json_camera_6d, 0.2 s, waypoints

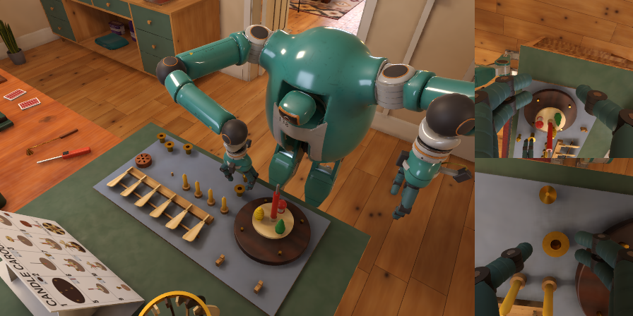R 8 76 1038, 6 63 78, 91 29 -31, 48, tips 0 -33 146, 12 31 147, -12 32 147. L 355 96 686, -1 72 70, -43 63 -65, 50, tips 0 34 145, 12 -33 147, -12 -33 147. Base. Camera 850, 0 -72 -69
{"right": {"position": [0.008, 0.076, 1.038], "rotation": [0.419, -0.724, 0.548, 0.906, 0.291, -0.308], "gripper": 0.048, "thumb": [0.000, -0.033, 0.146], "index": [0.012, 0.031, 0.147], "middle": [-0.012, 0.032, 0.147]}, "left": {"position": [0.355, 0.096, 0.686], "rotation": [0.901, 0.307, -0.306, -0.433, 0.626, -0.648], "gripper": 0.050, "thumb": [0.000, 0.034, 0.145], "index": [0.012, -0.033, 0.147], "middle": [-0.012, -0.033, 0.147]}, "base": [0.000, 0.000, 0.000]}

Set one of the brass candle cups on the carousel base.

{"right": {"position": [0.007, 0.076, 1.038], "rotation": [0.420, -0.723, 0.549, 0.906, 0.292, -0.308], "gripper": 0.048, "thumb": [0.000, -0.034, 0.145], "index": [0.012, 0.032, 0.147], "middle": [-0.012, 0.032, 0.147]}, "left": {"position": [0.355, 0.096, 0.686], "rotation": [0.901, 0.307, -0.306, -0.433, 0.626, -0.648], "gripper": 0.050, "thumb": [0.000, 0.034, 0.145], "index": [0.012, -0.033, 0.147], "middle": [-0.012, -0.033, 0.147]}, "base": [0.000, 0.000, 0.000]}
